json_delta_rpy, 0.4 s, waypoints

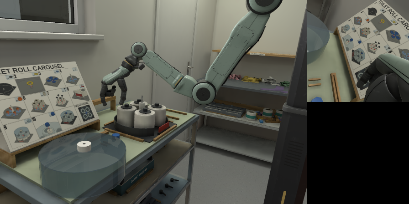R 605 234 1040, 0 -1 -100, 64 77 -1, 35, tips 19 19 148, 20 93 150, 8 52 89, -13 48 80. Base. Camera -119 988 1342, 53 -80 -27, -82 -56 5

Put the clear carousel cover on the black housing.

{"arm": {"position": {"x": -6.5, "y": 152.9, "z": 5.5}, "rotation": {"roll": 0.4, "pitch": -0.6, "yaw": -19.2}, "grip": 0.31, "thumb": {"thumb_x": 0.1, "thumb_y": -0.6, "thumb_z": 0.0}, "index": {"index_x": -0.6, "index_y": 0.7, "index_z": 0.0}, "middle": {"middle_x": -0.1, "middle_y": 0.3, "middle_z": -0.5}, "ring": {"ring_x": 0.0, "ring_y": 0.0, "ring_z": 0.1}}, "base": {"forward": 0.2, "left": 0.0, "turn_left": 0.0}}
